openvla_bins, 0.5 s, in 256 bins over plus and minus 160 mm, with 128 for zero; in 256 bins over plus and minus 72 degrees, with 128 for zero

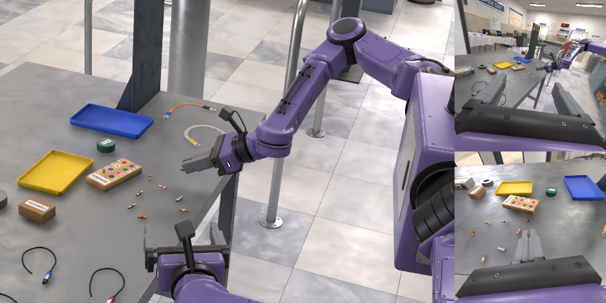R -85 30 1700, -89 28 36, 16 -55 82, 4. L -73 132 1209, -18 -42 89, 98 -2 19, 94. Camera 894, 9 -88 -48

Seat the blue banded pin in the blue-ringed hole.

87 115 120 197 109 77 0 128 128 128 128 128 128 255
